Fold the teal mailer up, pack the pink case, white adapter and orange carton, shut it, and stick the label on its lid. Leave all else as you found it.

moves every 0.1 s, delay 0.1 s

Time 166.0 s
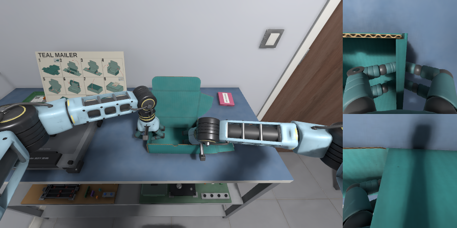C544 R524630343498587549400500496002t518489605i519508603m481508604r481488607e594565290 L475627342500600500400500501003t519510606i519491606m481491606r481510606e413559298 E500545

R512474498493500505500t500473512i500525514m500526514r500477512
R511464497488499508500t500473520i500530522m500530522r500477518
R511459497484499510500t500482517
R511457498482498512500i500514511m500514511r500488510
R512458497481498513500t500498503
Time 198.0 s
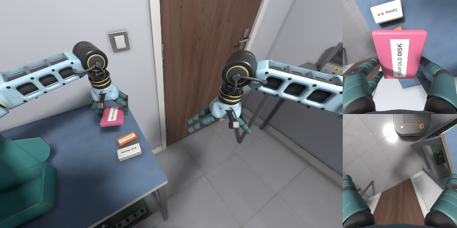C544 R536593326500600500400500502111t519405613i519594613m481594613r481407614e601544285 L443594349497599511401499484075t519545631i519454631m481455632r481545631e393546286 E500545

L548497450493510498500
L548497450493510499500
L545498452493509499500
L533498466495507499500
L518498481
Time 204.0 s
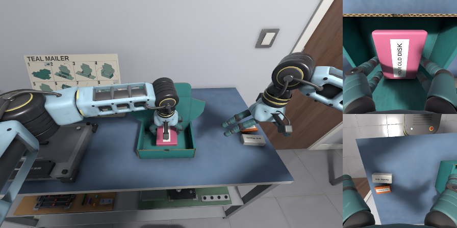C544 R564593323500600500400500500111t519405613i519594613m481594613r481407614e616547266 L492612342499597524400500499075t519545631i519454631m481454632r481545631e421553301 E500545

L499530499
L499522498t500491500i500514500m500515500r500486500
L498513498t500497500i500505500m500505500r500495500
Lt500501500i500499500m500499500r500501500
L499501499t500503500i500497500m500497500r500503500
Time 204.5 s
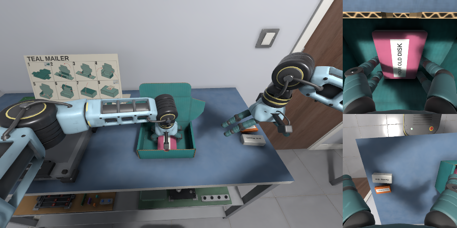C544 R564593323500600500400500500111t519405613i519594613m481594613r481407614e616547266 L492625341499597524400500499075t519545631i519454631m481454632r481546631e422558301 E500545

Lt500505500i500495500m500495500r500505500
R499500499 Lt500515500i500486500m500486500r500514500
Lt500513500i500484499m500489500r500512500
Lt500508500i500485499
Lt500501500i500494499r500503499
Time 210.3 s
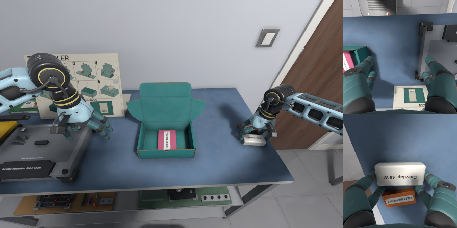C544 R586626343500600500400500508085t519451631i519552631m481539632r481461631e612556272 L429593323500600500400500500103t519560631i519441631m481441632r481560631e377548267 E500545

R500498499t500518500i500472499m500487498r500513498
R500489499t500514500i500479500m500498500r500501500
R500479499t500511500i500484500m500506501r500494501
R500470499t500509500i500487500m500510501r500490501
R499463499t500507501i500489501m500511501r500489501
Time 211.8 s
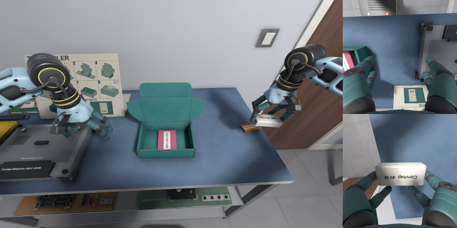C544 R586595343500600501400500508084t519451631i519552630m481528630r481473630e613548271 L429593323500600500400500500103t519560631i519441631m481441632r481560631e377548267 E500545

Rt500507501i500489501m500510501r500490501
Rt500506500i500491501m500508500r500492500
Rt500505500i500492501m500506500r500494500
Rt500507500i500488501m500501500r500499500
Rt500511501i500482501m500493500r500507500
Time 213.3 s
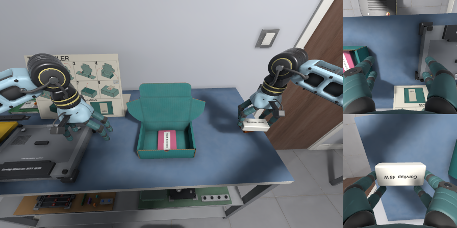C544 R570596338500600501400500506085t519450631i519552631m481540631r481460631e612547273 L429593323500600500400500500103t519560631i519441631m481441632r481560631e377548267 E500545

R432504487499498501500t500512501i500482501m500491500r500509500
R432505492500498501500t500517500i500474500m500483499r500517499
R431505496500498501500t500518499i500472499m500484498r500516498
R431505499t500515500i500476500m500493499r500507499
R431505502500498501500t500511500i500481500m500503500r500497500e456497533
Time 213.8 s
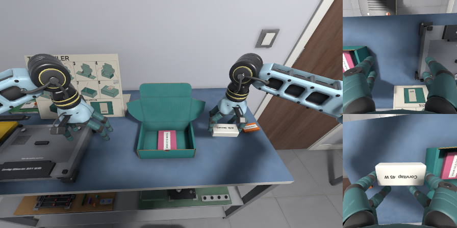C544 R542598335501600500400501504084t519452631i519552631m481526630r481474630e602547284 L429593323500600500400500500103t519560631i519441631m481441632r481560631e377548267 E500545

R431505503t500508500i500485501m500510501r500491501
R431505503500498501500t500507500i500487501m500511501r500489501
R431505503500498500500t500506501i500489501m500510501r500490501
R431505503t500506501i500491501m500508500r500492500
R431505503501498501500t500505501i500492501m500506500r500494500
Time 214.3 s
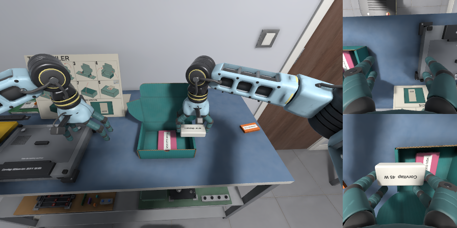C544 R514601336501600499400501501085t519451631i519552631m481537631r481464631e582546297 L429593323500600500400500500103t519560631i519441631m481441632r481560631e377548267 E500545

R439505503t500507501i500490501m500502500r500498500
R454503502t500511500i500483501m500494500r500506500
R472501501501499501500t500516500i500476500m500486499r500514499
R487500500t500518499i500472499m500483498r500517498
Rt500515500i500475500m500490499r500510499
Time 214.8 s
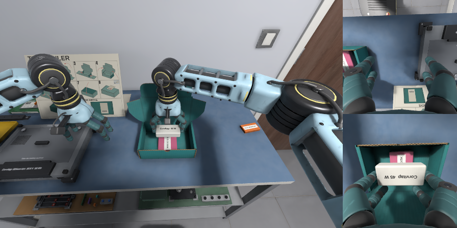C544 R494603338501600500400501499084t519452631i519552631m481532631r481468631e563547302 L430593323500600500400500500103t519560631i519441631m481441632r481560631e378548267 E500545

Rt500511500i500480500m500501500r500499500
Rt500508500i500484501m500509501r500491501
Rt500507500i500487501m500511501r500489501
Rt500506501i500489501m500510501r500490501
Rt500506501i500491501m500508500r500492500
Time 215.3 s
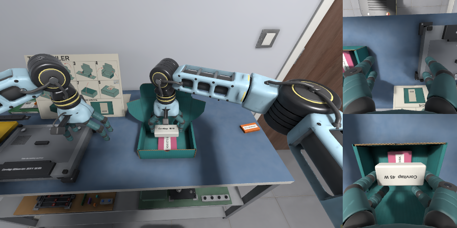C544 R493603338500600500400500499085t519451630i519552631m481534631r481467631e561547302 L429593323500600500400500500103t519560631i519441631m481441632r481560631e377548267 E500545

Rt500505501i500492501m500506500r500494500
R503498499t500506501i500491501m500503500r500497500
Rt500510500i500485501m500496500r500504500
Rt500515500i500478500m500488499r500512499
Rt500518499i500472499m500483498r500517498
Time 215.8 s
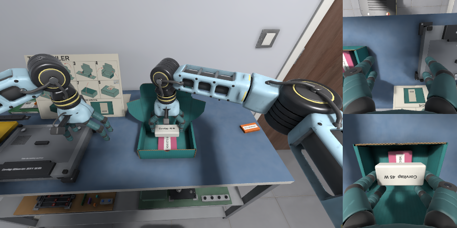C544 R493603338500600500400500499085t519451631i519552631m481539631r481462631e561547302 L429593323500600500400500500103t519560631i519441631m481441632r481560631e377548267 E500545

Rt500516500i500474500m500488499r500512499
Rt500512500i500480500m500499500r500501500
R501502499t500508501i500485501m500509501r500491501
R500515498t500506501i500488501m500512501r500488501
R500529498t500505501i500489501m500511501r500489501
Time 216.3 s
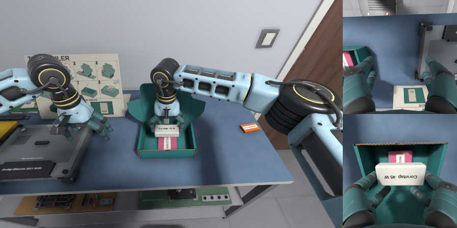C544 R493603338500600500400500499085t519451631i519552631m481531631r481470631e562547302 L429593323500600500400500500103t519560631i519441631m481441632r481560631e377548267 E500545

R500541498499499500500i500491501m500508500r500492500
R500543498t500505500i500492501m500506500r500494500
R501537498t500509500i500486501m500498500r500501500
R501527498t500508500i500487501m500495500r500505500
R501516498t500502500i500496500m500498500r500502500
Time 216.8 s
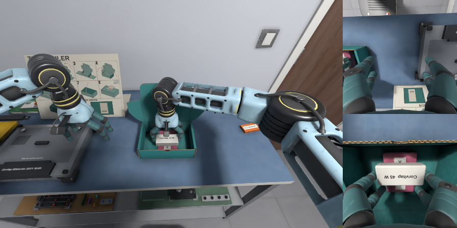C544 R493619338500600499400500498085t519451631i519552631m481539631r481461631e560554302 L429593323500600500400500500103t519560631i519441631m481441632r481560631e377548267 E500545

R501507498t500498500i500501500m500502500r500498500
Rt500496500i500503500m500506500r500494500
Rt500495500i500505500m500508500r500493500
Rt500484500i500516499m500524500r500476500
Rt500488500i500512500m500523500r500476500
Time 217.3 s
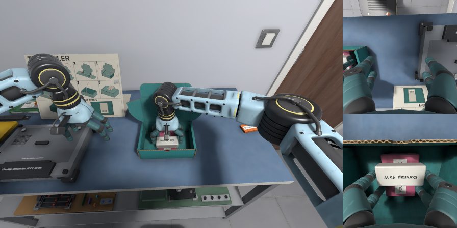C544 R493622337500600499400500498094t519446631i519556630m481543632r481458631e560556303 L429593323500600500400500500103t519560631i519441631m481441632r481560631e377548267 E500545

Ri500506500m500518499
Ri500499501
Ri500498501
hold
hold
R501487499
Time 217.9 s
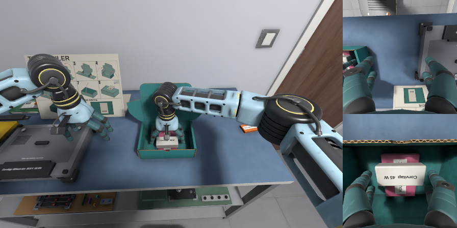C544 R493621337500600499400500498111t519435631i519565631m481564631r481435631e560556302 L429593323500600500400500500103t519560631i519441631m481441632r481560631e377548267 E500545

R501472499
R503456499
R508449499t500504500i500496500m500496500r500504500
R524455498500499500500t500505502i500494502m500494502r500506502
R541467496500498500500t500503500i500497500m500497500r500504500
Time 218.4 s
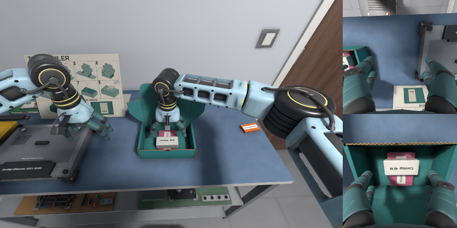C544 R494608338500600500400500498109t519437631i519563631m481562631r481437631e562551302 L429593323500600500400500500103t519560631i519441631m481441632r481560631e378548267 E500545

R557480496500497500500t500505502i500494502m500494502r500506502
R565488495500497500500t500500499i500500499m500500499r500500499
R569492495500496500500t500504501i500494501m500494501r500506501
R570493495499496499500t500498499i500503499m500503499r500497499
R571493494499496499500i500502499m500503499r500498499
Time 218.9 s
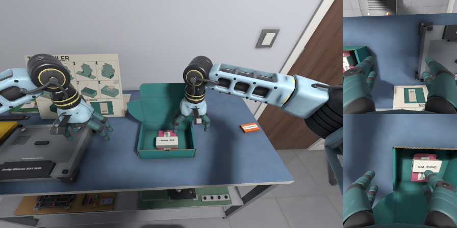C544 R517600336499600501400499494099t519442632i519557632m481557632r481443632e581547298 L429593323500600500400500500103t519560631i519441631m481441632r481560631e377548267 E500545

R571494494499496499500
R571494495500496500500
R570495498500496500500e540500467
R568497505500496499500e532498470
R565500512499496499500
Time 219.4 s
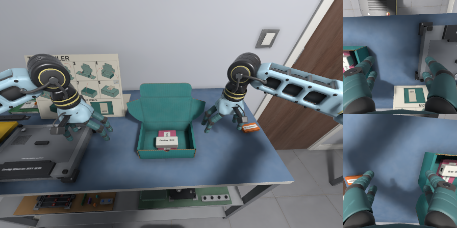C544 R546597335499600501401499488104t519439631i519560631m481561631r481440631e602547285 L429593323500600500400500500103t519560631i519441631m481441632r481560631e377548267 E500545

R561503522499497499500
R558506531499497499500
R556509537500497499500
R555510541501496499500
R555510542501496499500
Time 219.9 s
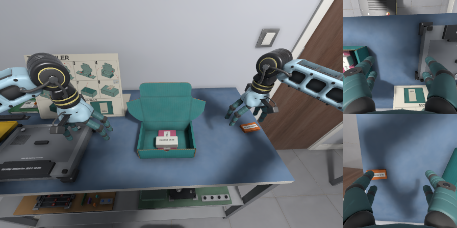C544 R570599346499600499402499483104t519439631i519560631m481561631r481440631e607547279 L429593323500600500400500500103t519560631i519441631m481441632r481560631e377548267 E500545

R553509541501496499500
R543508533
R530505523501498499500
R516503513
R507501505
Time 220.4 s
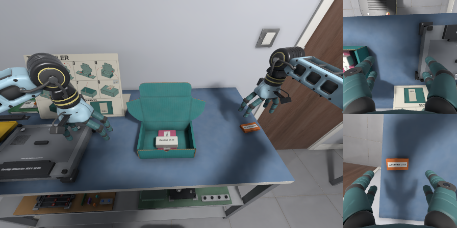C544 R588602360499600499402499478104t519439631i519560631m481561631r481440631e602549284 L429593323500600500400500500103t519560631i519441631m481441632r481560631e377548267 E500545

hold
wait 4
R499500499
hold
hold
R499515499t500502501i500497501m500498501r500502501
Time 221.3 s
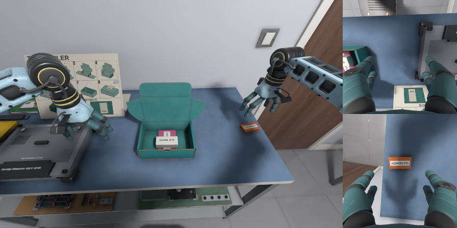C544 R589602361500600500402500478104t519439631i519560631m481561631r481440631e601549285 L429593323500600500400500500103t519560631i519441631m481441632r481560631e377548267 E500545

R499531500t500505501i500492502m500492502r500508502
R499543500t500501500i500498500m500498500r500501500
R499546501t500503500i500494501m500494501r500505501
R499543500501500500500t500501499i500501499m500500499r500500499
R499538500t500502500i500498500m500498500r500502500
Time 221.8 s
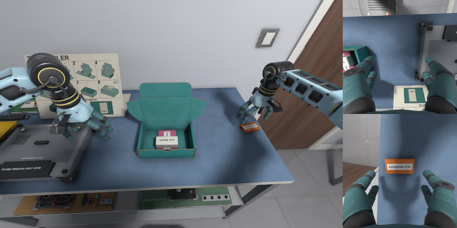C544 R589616362500600499402500478096t519443632i519555632m481556632r481444632e600554286 L429593323500600500400500500103t519560631i519441631m481441632r481560631e377548267 E500545

R500530499t500500499i500502499m500501499r500499499
R500523499t500503500i500497500m500497500r500503500
Rt500499500i500502499m500501499r500499499
R500506499t500499500
hold
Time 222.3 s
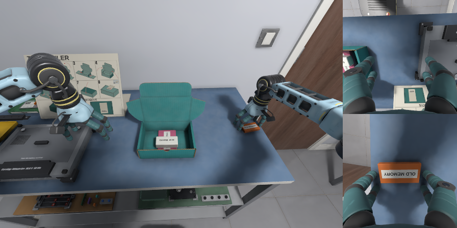C544 R589627362500600500402500478094t519444631i519555632m481555632r481445632e599559287 L429593323500600500400500500103t519560631i519441631m481441632r481560631e377548267 E500545

Rt500506500i500495500m500495500r500504500
Rt500511500i500489500m500489500r500511500
Rt500511500i500488500m500488500
Rt500512500i500488500m500488500r500511500
Rt500501500i500498500m500498500r500502500
Rt500504500i500493500m500495500r500506500
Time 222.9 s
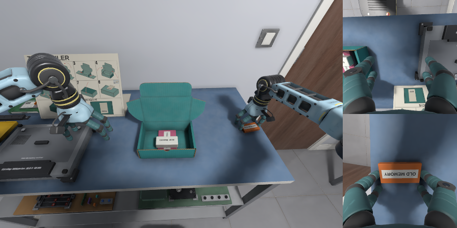C544 R589627362500600500402500478077t519454631i519547631m481546631r481453631e599559287 L429593323500600500400500500103t519560631i519441631m481441632r481560631e377548267 E500545

Rt500507500i500487500m500490500r500510500
Rt500509500i500485500m500488500r500512500
R500500498t500512500i500483500m500487500r500513500
R500492498t500513499i500482499
R500482499t500513499i500481499m500495500r500505500
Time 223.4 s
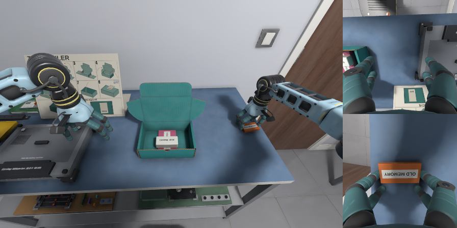C544 R589627362500600500402500478074t519455631i519546631m481537631r481462631e599559287 L429593323500600500400500500103t519560631i519441631m481441632r481560631e377548267 E500545

R500470499t500511499i500483499m500494499r500506499
R500462498
R500454498t500509500i500485500m500499500r500501500
R500447499t500507501i500488500m500504501r500496501
R499442499t500506501i500491500m500507501r500493501e498477501
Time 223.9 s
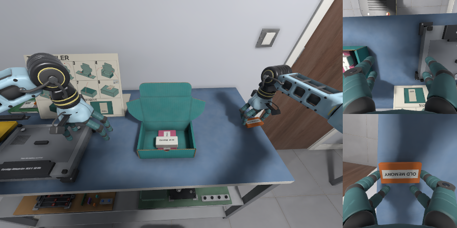C544 R589616362500600500402500478073t519456630i519546631m481529630r481470631e601554286 L429592323500600500400500500103t519560631i519441631m481441632r481560631e377548267 E500545

R499444499t500505500i500492500m500508500r500492500e496476502
R500459498t500507500i500490500m500503500r500497500
R500478498t500511499i500484499m500495499r500505499
Ri500482499m500492499r500508499
hold
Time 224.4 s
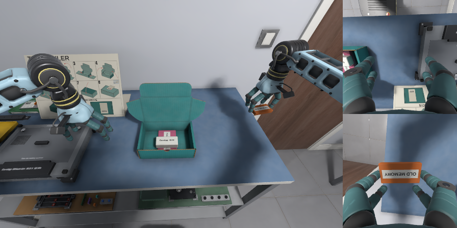C544 R589597362500600500402500478074t519456631i519546631m481535631r481464631e601547286 L429593323500600500400500500103t519560631i519441631m481441632r481560631e377548267 E500545

R500499499t500510500
Rt500508500i500486500m500502500r500498500
R490499491t500505500i500490500m500507501r500493501
R474499478500502500500t500504500i500492500m500509501r500491501
R459500465500503500500i500493501m500508501r500492501
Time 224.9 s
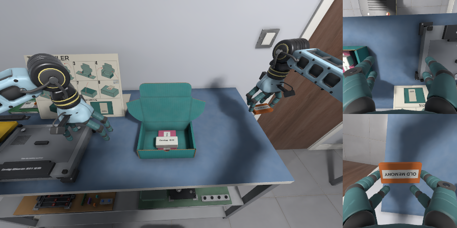C544 R588596361500600500402500478074t519456631i519546631m481531630r481468631e601546285 L429593323500600500400500500103t519560631i519441631m481441632r481560631e377548267 E500545

R451500457500504500500t500506500i500489500m500502500r500498500
R448500454500504501500t500510501i500484500m500494500r500506500
R446500453499504501500t500511500i500482499m500491499r500509499
R445501456499504501500
R443501462
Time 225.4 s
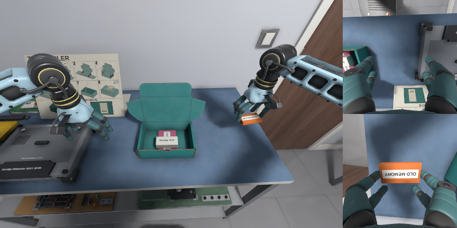C544 R569596346501600501401501483074t519456631i519546631m481533631r481466631e607547279 L429593323500600500400500500103t519560631i519441631m481441632r481560631e377548267 E500545

R441503470499503501500t500509500i500484500m500500501r500500501
R438504480499504501500t500507500i500488500m500504500r500496500e478497522
R435506488499504501500t500505500i500490500m500507500r500493500e470497528
R432506495499504501500t500504500i500492500m500508500r500492500e462498532
R431507499500504501500t500506500i500490500m500504500r500496500e456500533
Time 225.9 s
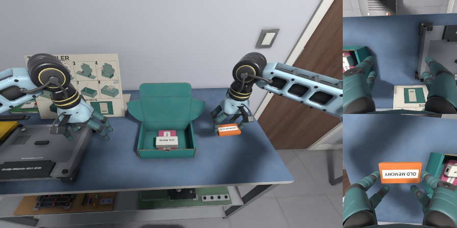C544 R545598335501600501401501488074t519456631i519546631m481532631r481467631e602546284 L429593323500600500400500500103t519560631i519441631m481441632r481560631e377548267 E500545

R431508502500504501500t500509500i500485500m500497500r500503500e452500531
R431508502500504501500t500511500i500482500m500493500r500507500
R431508502500504501500m500493500r500507500
R431507502t500511500
R431507502501503500500i500484500
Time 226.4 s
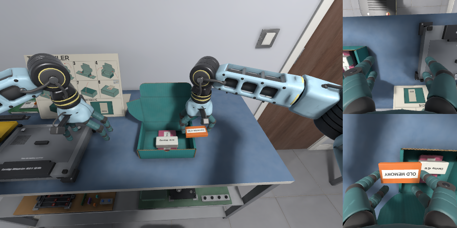C544 R516601336500600500400500494074t519456631i519546631m481531631r481468631e582546297 L429593323500600500400500500103t519560631i519441631m481441632r481560631e377548267 E500545

R439507502501503500500t500508500i500487500m500503500r500497500
R453505501501503501500t500506500i500490500m500506500r500494500
R471503500t500505500i500492500m500508500r500492500
hold
R496500499t500508500i500486500m500499500r500501500
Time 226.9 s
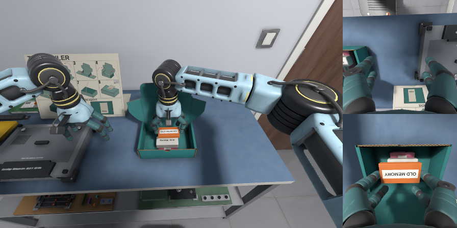C544 R494604337501600500400501498074t519456631i519546631m481534631r481465631e562547302 L429593323500600500400500500103t519560631i519441631m481441632r481560631e378548267 E500545

Rt500511500i500482500m500493500r500507500
hold
Ri500482499
Ri500483499
Rt500508500i500487500m500502500r500498500
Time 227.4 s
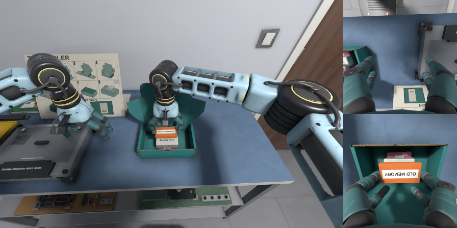C544 R492604337500600500400500498073t519456631i519546631m481530631r481469631e561547302 L429593323500600500400500500103t519560631i519441631m481441632r481560631e377548267 E500545

R502499499t500506500i500490500m500506500r500494500
R503499499t500505500i500492500m500508500r500492500
Rt500504500i500493500m500507500r500493500
Rt500508500i500487500m500499500r500501500
Rt500511500i500482499m500493499r500507499
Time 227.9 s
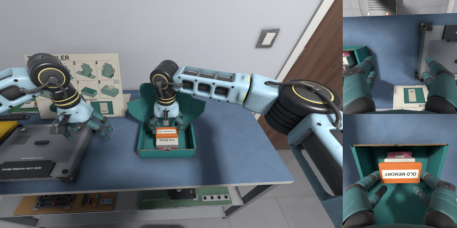C544 R493604337500600500400500498075t519455631i519547631m481537631r481463631e561547302 L429593323500600500400500500103t519560631i519441631m481441632r481560631e377548267 E500545

hold
Rt500513500i500480499m500492499r500508499
R501501499i500482500m500496500r500504500
R501510499t500510500i500485500m500501501r500499501
R502520499t500508500i500487500m500505501r500495501
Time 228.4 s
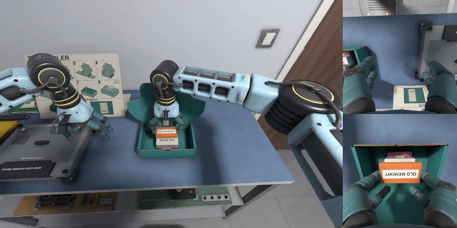C544 R493604337500600500400500498073t519457631i519546631m481528630r481472630e561547302 L429593323500600500400500500103t519560631i519441631m481441632r481560631e377548267 E500545

R502525499499500499500t500506500i500489500m500507501r500493501
R502525499t500505500i500490500m500507500r500493500
R501521499500500500500i500491500m500506500r500494500
R501516499t500505500i500492500m500501500r500499500
R501509499t500502500i500497500m500498500r500502500
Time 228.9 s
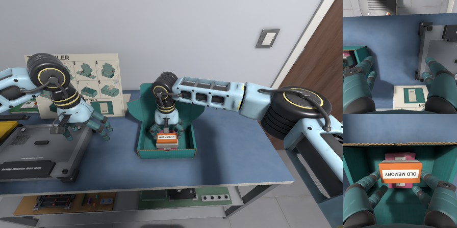C544 R493613337501600500400501498074t519456631i519547631m481536631r481463631e561551302 L429593323500600500400500500103t519560631i519441631m481441632r481560631e378548267 E500545

Rt500499500i500501500m500498500r500502500
Rt500497500i500503500m500501500r500499500
Rt500495500i500505500m500504500r500496500
Rt500483500i500516500m500523500r500478500
Rt500485500m500524500r500477500
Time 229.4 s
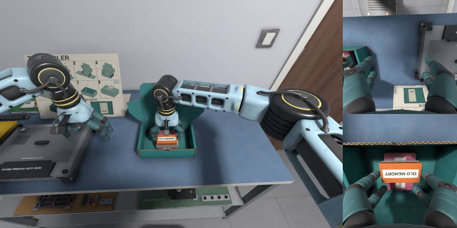C544 R493615337500600500400500498083t519452631i519551631m481537631r481462631e561553303 L429593323500600500400500500103t519560631i519441631m481441632r481560631e377548267 E500545

Rt500492500i500507500
Ri500499500
hold
hold
hold
R501488499 L504496503496495496500t500489500i500511500m500511500r500487501
